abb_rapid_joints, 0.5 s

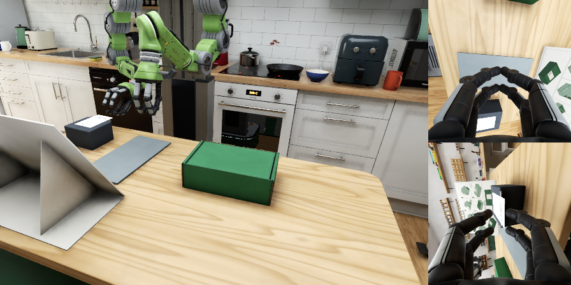R joints -58 -52 22 115 87 74 66, 379 -122 959, 95 -7 -31, -31 3 -95, 22, tips 18 -19 147, 18 19 146, -18 19 146, -18 -19 147. L joints -10 -18 69 72 122 142 -45, 513 132 1024, 24 1 -97, 97 3 24, 0, tips 19 8 146, 18 -5 147, -18 -6 146, -18 6 146. Torso joints 779. Base. Camera 1222 581 1309, -86 -27 -44, -31 95 3
T_ROB_R: MoveAbsJ [-58.3,-52.0,21.8,115.4,87.0,73.9,65.7], vmax, fine, tool0;
T_ROB_R: g_MoveTo 21.8;
T_ROB_R: Set_thumb [18.5,-19.1,146.6];
T_ROB_R: Set_index [18.4,18.6,146.4];
T_ROB_R: Set_middle [-18.4,18.8,146.4];
T_ROB_R: Set_ring [-18.4,-18.9,146.5];
T_ROB_L: MoveAbsJ [-9.7,-17.7,69.5,71.9,121.7,142.0,-45.3], vmax, fine, tool0;
T_ROB_L: g_MoveTo 0.0;
T_ROB_L: Set_thumb [18.6,8.1,145.8];
T_ROB_L: Set_index [18.4,-4.8,146.5];
T_ROB_L: Set_middle [-18.4,-6.3,146.4];
T_ROB_L: Set_ring [-18.4,6.4,146.3];
Set_torso [779.0];
Set_base [0.0,0.0,0.0];

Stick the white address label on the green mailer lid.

T_ROB_R: MoveAbsJ [-58.6,-50.5,20.4,113.4,83.7,74.1,69.0], vmax, fine, tool0;
T_ROB_R: g_MoveTo 22.2;
T_ROB_R: Set_thumb [18.5,-18.7,146.9];
T_ROB_R: Set_index [18.4,19.0,146.5];
T_ROB_R: Set_middle [-18.4,19.1,146.5];
T_ROB_R: Set_ring [-18.4,-19.2,146.7];
T_ROB_L: MoveAbsJ [-9.9,-17.7,69.5,71.9,121.6,142.0,-45.2], vmax, fine, tool0;
T_ROB_L: Set_thumb [18.6,5.6,144.5];
T_ROB_L: Set_index [18.4,-0.8,144.8];
T_ROB_L: Set_middle [-18.4,-2.1,144.6];
T_ROB_L: Set_ring [-18.4,2.3,144.5];
Set_base [0.0,0.6,0.0];
